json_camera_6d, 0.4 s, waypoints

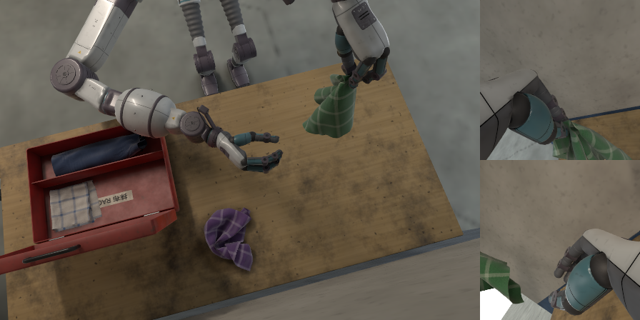R 100 -37 1040, 99 -16 3, 16 91 -38, 26, tips 22 35 154, 30 81 155, 6 81 154. L 241 -174 750, 16 45 88, -58 -67 46, 0, tips 21 -47 154, 30 -64 155, 5 -61 154. Base. Camera 2020, -4 -29 -96
{"right": {"position": [0.100, -0.037, 1.040], "rotation": [-0.029, -0.382, -0.924, 0.161, 0.910, -0.381], "gripper": 0.026, "thumb": [0.022, 0.035, 0.154], "index": [0.030, 0.081, 0.155], "middle": [0.006, 0.081, 0.154]}, "left": {"position": [0.241, -0.174, 0.750], "rotation": [-0.795, 0.587, -0.152, -0.583, -0.673, 0.455], "gripper": 0.000, "thumb": [0.021, -0.047, 0.154], "index": [0.030, -0.064, 0.155], "middle": [0.005, -0.061, 0.154]}, "base": [0.000, 0.000, 0.000]}

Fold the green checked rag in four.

{"right": {"position": [0.109, -0.041, 1.036], "rotation": [-0.035, -0.375, -0.926, 0.161, 0.913, -0.376], "gripper": 0.025, "thumb": [0.022, 0.035, 0.154], "index": [0.030, 0.081, 0.155], "middle": [0.006, 0.081, 0.154]}, "left": {"position": [0.246, -0.177, 0.748], "rotation": [-0.766, 0.622, -0.164, -0.620, -0.645, 0.448], "gripper": 0.000, "thumb": [0.026, -0.084, 0.138], "index": [0.028, -0.040, 0.145], "middle": [0.006, -0.052, 0.149]}, "base": [0.001, 0.000, -0.001]}
